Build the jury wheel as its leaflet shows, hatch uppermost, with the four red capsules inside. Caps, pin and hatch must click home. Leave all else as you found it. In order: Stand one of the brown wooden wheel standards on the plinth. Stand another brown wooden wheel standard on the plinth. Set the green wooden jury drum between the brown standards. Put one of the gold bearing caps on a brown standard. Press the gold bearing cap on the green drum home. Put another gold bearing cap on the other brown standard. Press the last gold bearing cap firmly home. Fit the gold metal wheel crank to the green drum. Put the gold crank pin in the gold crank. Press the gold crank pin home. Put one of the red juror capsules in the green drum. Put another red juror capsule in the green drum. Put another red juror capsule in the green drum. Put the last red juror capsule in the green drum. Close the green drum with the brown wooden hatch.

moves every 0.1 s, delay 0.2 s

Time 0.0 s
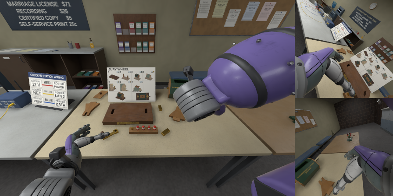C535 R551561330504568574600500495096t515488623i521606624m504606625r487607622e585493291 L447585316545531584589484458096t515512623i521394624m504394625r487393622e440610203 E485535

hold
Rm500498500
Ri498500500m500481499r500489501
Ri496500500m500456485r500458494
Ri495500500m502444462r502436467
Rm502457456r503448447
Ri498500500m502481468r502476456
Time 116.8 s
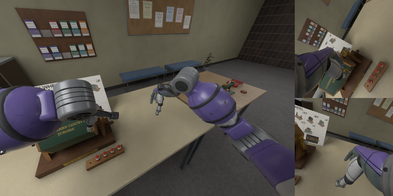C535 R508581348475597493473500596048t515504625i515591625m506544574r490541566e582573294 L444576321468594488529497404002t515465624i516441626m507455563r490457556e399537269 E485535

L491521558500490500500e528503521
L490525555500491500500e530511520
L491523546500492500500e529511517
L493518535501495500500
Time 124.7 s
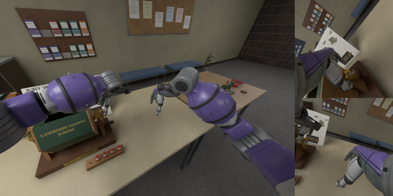C535 R508581348475597493473500596048t515504625i515591625m506544574r490541566e582573294 L440589355471594483550499413049t515497624i515410626m506457574r490460566e418539282 E485535

L496497506503500496500
L496500506503500496500
L495501506503500496500
L495501506503500495500
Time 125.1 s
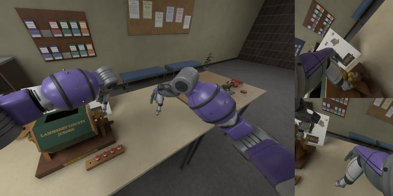C535 R508581348475597493473500596048t515504625i515591625m506544574r490541566e582573294 L438586357475596486550500413049t515497624i515410626m506457574r490460566e417538281 E485535

L495500506503500495500
L496501506503500495500
L496501506503500496500
L495500505503500496500
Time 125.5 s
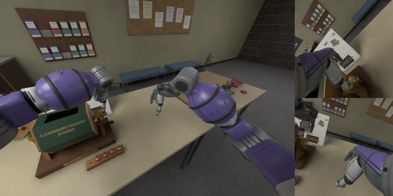C535 R508581348475597493473500596048t515504625i515591625m506544574r490541566e582573294 L437586360482598490550500413049t515497624i515410626m506457574r490460566e414539280 E485535

L495500506503500495500
L496501506502500495500
L496502506503500496500
L496503505503500496500
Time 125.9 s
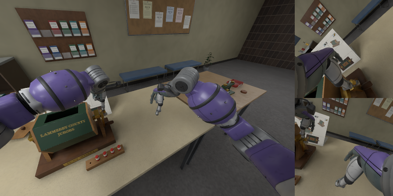C535 R508581348475597493473500596048t515504625i515591625m506544574r490541566e582573294 L435586362488599494550501413049t515497624i515410626m506457574r490460566e413540279 E485535

L497505503502500497500
L499507501
L500510500
L500513499500500500500t500498500
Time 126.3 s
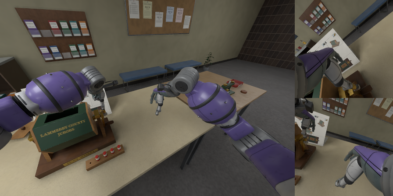C535 R508581348475597493473500596048t515504625i515591625m506544574r490541566e582573294 L434588364493600497550501413050t515498624i515410626m506457574r490460566e412542278 E485535

L499514499
Lt500493501
Lt500491501
Lt501490501
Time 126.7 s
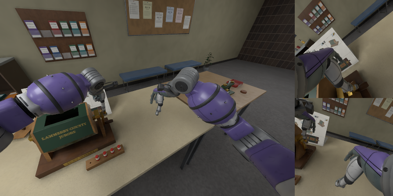C535 R508581349475597493473499596048t515504625i515591625m506544574r490541566e582574294 L434590364495600496550499413054t515502624i515410626m506457574r490460566e412543279 E485535

Lt501489501
Lt501488501
L498501500t501490501i500503500e497497498
L498490499t501486501i500509500e496491499
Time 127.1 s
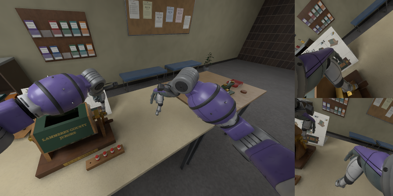C535 R508581349475597493473500596048t515504625i515591625m506544574r490541566e582574294 L434590364495600496550499413053t514502624i515410626m506457574r490460566e412543278 E485535

L502484490502501503500t500486500i500510499
L511485474501502503500t500489500i500510500
L518492458500502503500t500496500i500504500
L522497449499502503500t501480497i502519497m500500498r500499498
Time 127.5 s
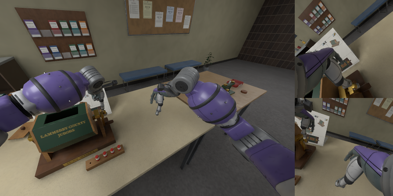C535 R508581348475597493473500596048t515504625i515591625m506544574r490541566e582573293 L435585361493600497549501413035t515488624i515419625m506457574r490460566e408540276 E485535

L524501444499503503500t500499500i500502500m500500501r500499500e485501487
L524502443498504504500t501490498i501511498m500500499r500500499e488499489
L523506442497505505500t500508501i499492501m500500501r500501501e492501493
L520512443496506507500e496505496
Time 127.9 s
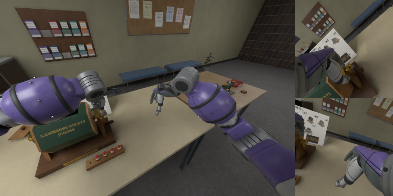C535 R508581349475597493473500596048t515504625i515591625m506544574r490541566e582573293 L444585339488599498545504411019t515477624i516430625m506457574r490459565e401540270 E485535

L513523448495510511500r500500501e498509497
L504536458494514515500t499503500e500512498
L495548469493516518500e500515498
L487551482494517519500e500515497
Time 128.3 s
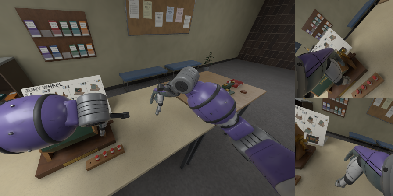C535 R508581349475597493473499596048t515504625i515591625m506544574r490541566e582573294 L450589319478597497536505407026t516482624i515424625m506457574r490460566e400542269 E485535

L485547490494516516500e500513496
L488536495496512512500
L493522497498508507500
L497509499499504503500
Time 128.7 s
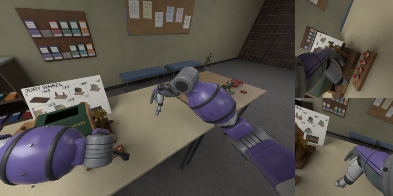C535 R508581348475597493473500596048t515504625i515591625m506544574r490541566e582573294 L444611310451587497510502401028t515483624i515424625m506457574r490460566e400550267 E485535

L499502500
hold
hold
L496511500499499500500t500495500i500504500
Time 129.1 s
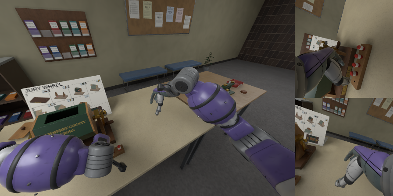C535 R508581348475597493473500596048t515504625i515591625m506544574r490541566e582573294 L443615309447585499504502400028t515483624i515424625m506457574r490460566e400550267 E485535

L492522500498498500500
L492525500t500495500i500504500
L494520500t500496500i500504500e500507497
L497512499t500497500i500504500e500503499
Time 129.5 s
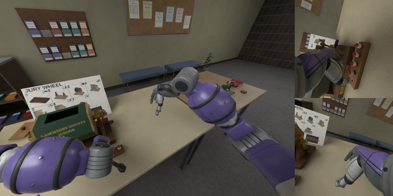C535 R508581348475597493473500596048t515504625i515591625m506544574r490541566e582573294 L441621309447584496506500400022t515479624i515427625m506457574r490460566e400554266 E485535

L499504500t500497500i500504500
Lt500497500i500504500
Lt500497500i500504500
Lt500497500i500504500
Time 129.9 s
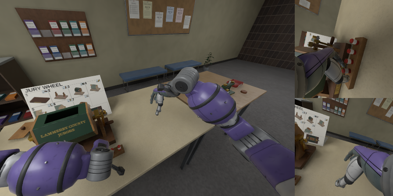C535 R508581348475597493473500596048t515504625i515591625m506544574r490541566e582573294 L439625309447584496506500400017t515475624i516431625m506457574r490460566e400555265 E485535

Lt500496500i500504500
Li500504500
Lt500496500i500505500
Lt500496500i500505500
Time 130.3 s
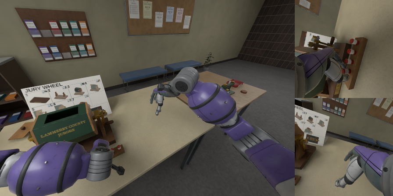C535 R508581348475597493473500596048t515504625i515591625m506544574r490541566e582573294 L439625309447585497506500400010t515472624i516436625m506457574r490460566e400555265 E485535

Li500505500
Lt500496500i501505500
Lt500498499i500504499
Lt500493498i501507497m500500498r500500498
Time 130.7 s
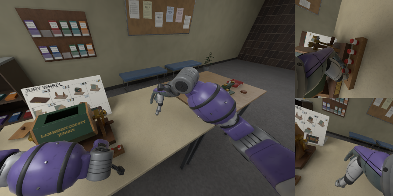C535 R508581348475597493473500596048t515504625i515591625m506544574r490541566e582573294 L439625309447585497506500400005t515469624i516440626m506457574r490460566e400555265 E485535

Lt501489496i502511495m500500497r500500497
Li502510496
Lt501490497i501508497m500500497r500500497
L500498500t501496499i500503499m500500497r500500497
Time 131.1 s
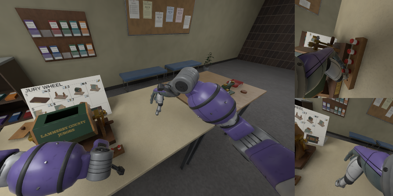C535 R508581348475597493473500596048t515504625i515591625m506544574r490541566e582573294 L439625309447585497506500400004t515468624i516442625m506457572r490460565e400555265 E485535

L500488500m500500497
L500476500m500500497r500499498
L499470500500502499500
L498467500499504498500m500500499e488478494
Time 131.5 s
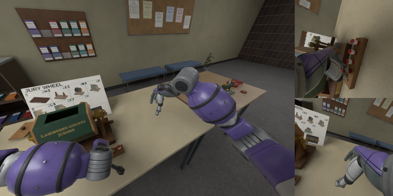C535 R508581348475597493473500596048t515504625i515591625m506544574r490541566e582573293 L440621309447585497506500400004t515468624i516441625m506456569r490460561e399552265 E485535

L493460500497511495500e476467481
L488452501494518491500e466460464
L483445501493523488500e462459447
L481441501492526486500t500495499
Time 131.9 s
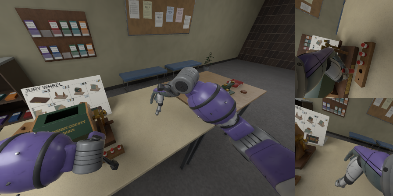C535 R508581348475596493473500596048t515504625i515591625m506544574r490541566e582573293 L438606309451587500494497400004t515468624i516441625m506456567r490459560e389540256 E485535

L481438501492528485500t501494499i501505499
L480439503493528485500t501493499i501506499m500500499r500499499
L477443508493527485500t501492498i501507498m500499498r500499498
L473450514493527485500i501508498m500500497r500499497
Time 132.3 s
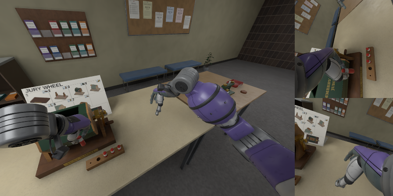C535 R508581349475597493473500596048t515504625i515591625m506544574r490541566e582574294 L431582310470595505456491411004t515468624i516441625m506456567r490459560e378527234 E485535

L465466524493525486500m500500497
L459484533494522488500m500499498r500499498
L459501538495517491500
L461513538497513494500e516504543
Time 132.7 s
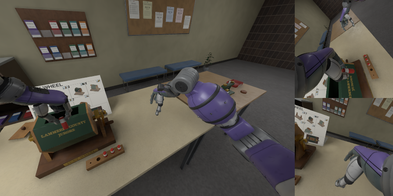C535 R508581349475597493473499596048t515504625i515591625m506544574r490541566e582574294 L421565316489599503428494431004t515467624i516441626m506456565r490458557e378525233 E485535

L469525531498509496500
L480534519499505498500
L491539507
L500537497500501501500
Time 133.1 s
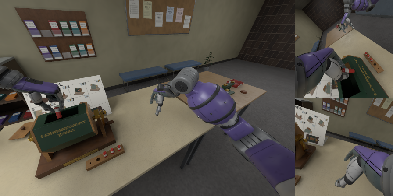C535 R508581348475597493473500596048t515504625i515591625m506544574r490541566e582574293 L405568330501600499415500448005t515467624i516441626m506455563r490457556e384528248 E485535

L503533494t501493498i501507498m500500499
L502528495t500496499i500504499m500501501r500501501
L501519498t500497499m500501502r500501502
L500512499t500496499m500501503r500501503
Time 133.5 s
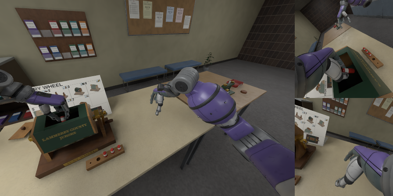C535 R508581349475597493473500596048t515504625i515591625m506544574r490541566e582574294 L404584331501600498414500450004t515467624i516441626m506455563r490457556e385535250 E485535

Lm500500503
hold
hold
hold
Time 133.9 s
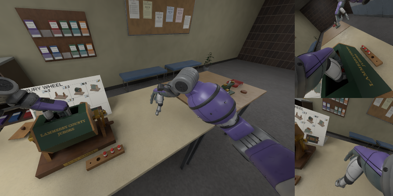C535 R508581349475597493473500596048t515504625i515591625m506544574r490541566e582574293 L404589330501600498414500450005t515468624i516441626m507456566r490458559e384537249 E485535

Lt501496499m500501501r500501501
hold
hold
hold
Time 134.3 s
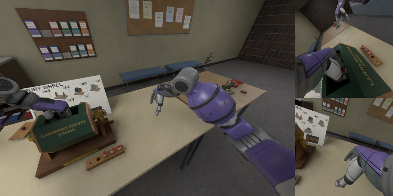C535 R508581349475597493473500596048t515504625i515591625m506544574r490541566e582574293 L404589330501600498414500450004t515468624i516441626m507456567r490458560e384537249 E485535

hold
Lt500498499i500503499
Lt500499500i500501500
Lt500501500i500499500
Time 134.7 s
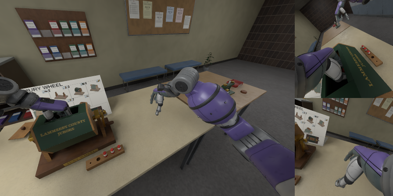C535 R508581349475597493473500596048t515504625i515591625m506544574r490541566e582574294 L404589330501600498414500450004t515468624i516441626m507457568r490459560e384537249 E485535

Lt500501500i500498500
Lt500502500i500498500
Lt500503500i499497500
Lt500507500i499491500m500500502r500500502
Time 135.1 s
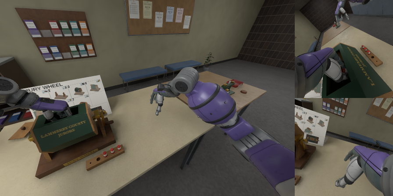C535 R508581349475597493473500596048t515504625i515591625m506544574r490541566e582574294 L404589331501600498414500450006t515469624i516440626m507457568r490459560e384537249 E485535

Lt500512500i499487499m500501503r500501504
Lt500511500i500487499m500500505r500501504
Lt500507500i500492500m500501503r500501504
Lm500499503
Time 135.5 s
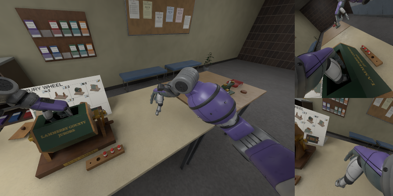C535 R508581349475597493473500596048t515504625i515591625m506544574r490541566e582574294 L404589331501600498414500450020t515478624i515429625m507457570r490460563e384537249 E485535

hold
hold
hold
L500495500e500494501
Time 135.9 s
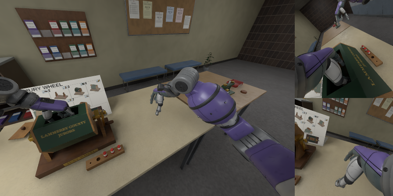C535 R508581349475597493473500596048t515504625i515591625m506544574r490541566e582574294 L404589331501600498414500450028t515483624i515424626m507456574r490460566e384537249 E485535

L500483501
L500471501
L500465500
L504464497500498501500
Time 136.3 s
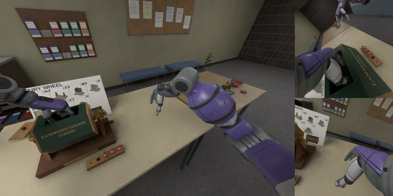C535 R508581349475597493473500596048t515504625i515591625m506544574r490541566e582574293 L404584331501600499414500450028t515483624i515424626m507456574r490460566e384534250 E485535

L516473489501493503500
L528482480503489506500e487485471
L537493472504485508500
L544500467504482509500
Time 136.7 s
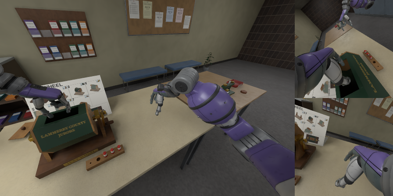C535 R508581349475597493473500596048t515504625i515591625m506544574r490541566e582574293 L408571328498600500417498444028t515483624i515424626m507456574r490460566e381528243 E485535

L549506467505480509500
L552512467506478510500
L550523472506475512500
L546533481507474513500
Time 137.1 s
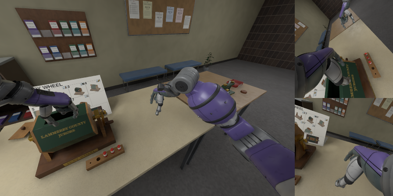C535 R508581348475597493473500596048t515504625i515591625m506544574r490541566e582574294 L427572314482598504436492423028t515483624i515424626m507456574r490460566e378525233 E485535

L537545494508474512500
L529554505508474512500e537521570
L523559511507475512500e546531569
L519559514507477511500e550539558
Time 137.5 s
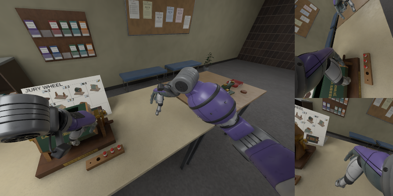C535 R508581348475597493473500596048t515504625i515591625m506544574r490541566e582573294 L442585308465593504466491406028t515483624i515424626m507456574r490460566e384526248 E485535

L514550512506482509500e543537540
L509536509504487507500
L505521505502493504500
hold
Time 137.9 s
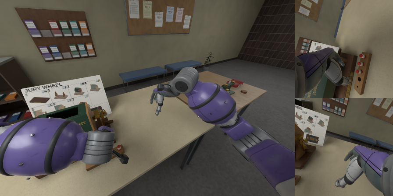C535 R508581348475597493473500596048t515504625i515591625m506544574r490541566e582573293 L450609313449586498501499400028t515483624i515424626m507456574r490460566e406543274 E485535

hold
L499500500500500500500
Lt500497500i500503500
L497507500t500494500i500506500
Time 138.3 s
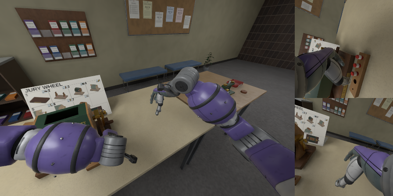C535 R508581348475597493473500596048t515504625i515591625m506544574r490541566e582573294 L451613313447585497505500400028t515483624i515424626m507456574r490460566e408545275 E485535

L495515499i500506500
L493520499500499501500t500495500i500506500
L493521499t500496500i500506500
L494519500t500496500i500506500
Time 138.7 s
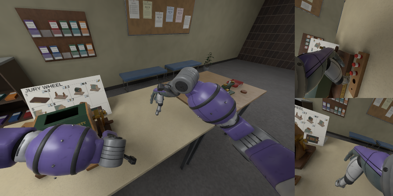C535 R508581348475597493473500596048t515504625i515591625m506544574r490541566e582573294 L450616313447585497505500400021t515478624i515429626m507456574r490460566e408546275 E485535

L495516500t500496500i500507500e500505498
L497510499t500496500i501507500
Lt500496500i501507500
Lt500496500i501507500
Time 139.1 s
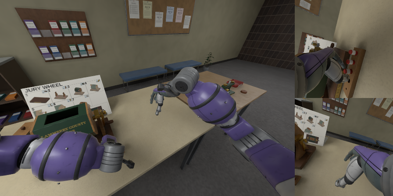C535 R508581349475597493473499596048t515504625i515591625m506544574r490541566e582573294 L447625313447584497506500400012t515473624i515437626m507456574r490460566e408551274 E485535

Lt500496500i501507500
Lt500498500i500503499
Lt500496499i501506498
Lt500491497i501510496m500500497r500499498
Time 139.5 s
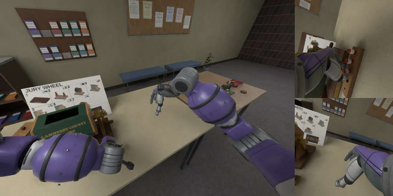C535 R508581349475597493473500596048t515504625i515591625m506544574r490541566e582574293 L447625313447585497506500400006t515470625i516442627m507456574r490460566e408551274 E485535

Lt501488496i502512495r500500497
Lm500500497
Lt501488497i502512496m500500497r500500497
Lm500500497r500500497
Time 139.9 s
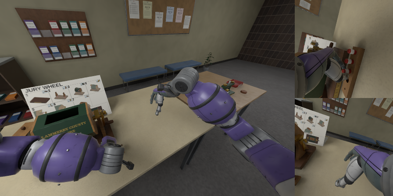C535 R508581349475597493473500596048t515504625i515591625m506544574r490541566e582574293 L447625313447585497506500400005t515469624i516444626m507456572r490460564e408551274 E485535

Lm500500497
L500499500m500500497r500499497
L500490500
L500479500t502490497i502511496m500500497r500499497
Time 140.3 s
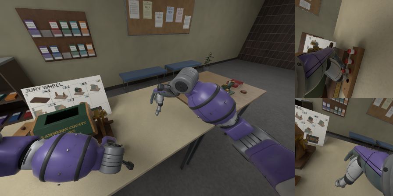C535 R508581349475597493473500596048t515504625i515591625m506544574r490541566e582574293 L447625313447585497506500400004t515469624i516444626m507456568r490460560e408551274 E485535

L499472500500501500500m500500497
L498468500499503499500i502510497r500499498e489478497
L492461499497509496500t501490498m500499498e475468485
L485452498495517492500t501491498r500499499e460461466
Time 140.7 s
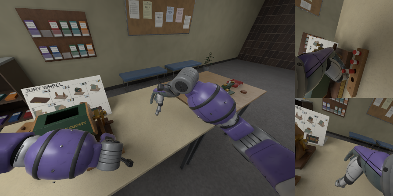C535 R508581349475597493473500596048t515504625i515591625m506544574r490541566e582574294 L447616313447585497505500400005t515470624i516444626m507456565r490459557e405545273 E485535

L478445496494523489500r500499499e452458446
L475442495493526488500e453461433
L475439495493528487500
L475440497493528487500
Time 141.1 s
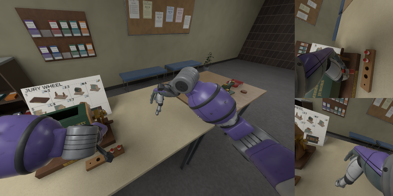C535 R508581348475596493473500596048t515504625i515591625m506544574r490541566e582573293 L440595312458590504478494403005t515470624i517444626m507455563r490457556e386527252 E485535

L471443502493528486500
L466448508493528486500
L459463519494526487500
L452481531495524488500
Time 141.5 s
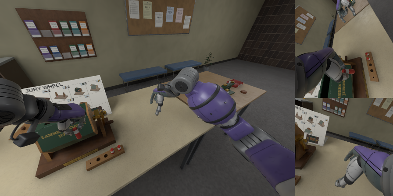C535 R508581349475596493473500596048t515504625i515591625m506544574r490541566e582574294 L429571312477597508440492421005t515470624i517444626m507455563r490457556e378522231 E485535

L452503538495518491500
L454516540496514493500
L468528530498509496500e512511532
L481536518500505499500e508512521
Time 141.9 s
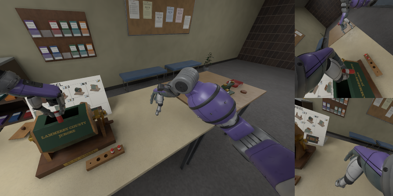C535 R508581349475597493473500596048t515504625i515591625m506544574r490541566e582574293 L411566325495600504417498444005t515470624i517444626m507455563r490457556e381525242 E485535

L492538505500502501500e502513507
L500535497t503490498i501509497e498514496
L502532495e498512497
L501524498
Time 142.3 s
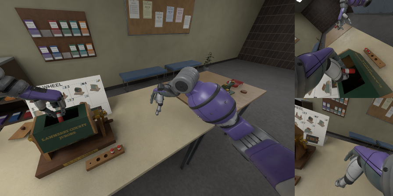C535 R508581348475597493473500596048t515504625i515591625m506544574r490541566e582573294 L404580331498600503414500450005t515469624i517444626m507455563r490457556e383530247 E485535

L500516499
L500508500t500491498
hold
hold
